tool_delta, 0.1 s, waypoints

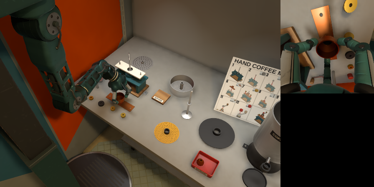R -135 976 835, 0 100 0, -98 0 -20, 57, tips 0 -36 153, 32 19 153, -33 19 152. Base. Camera 1774, -2 75 66, 100 2 0

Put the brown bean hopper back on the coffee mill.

R500500500500500501481t500512496i487492496m513492496 B500500501
